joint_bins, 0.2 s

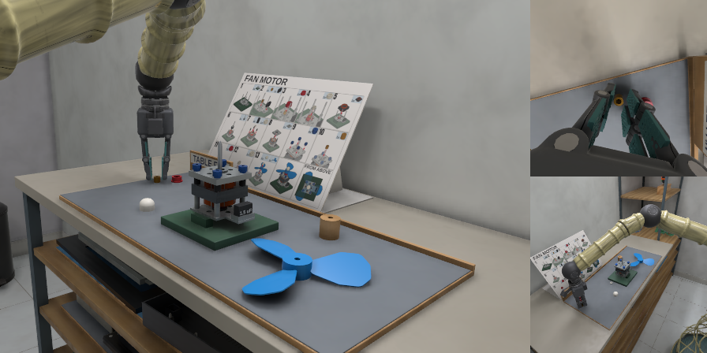R joints 111 -1 52 66 -52 -68 8, 866 148 40, 0 0 -100, 68 -73 0, 22. Torso joints 518. Camera 52 -647 326, 83 50 -26, 52 -85 3

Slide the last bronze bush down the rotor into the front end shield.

128 128 127 129 128 129 128 51 128
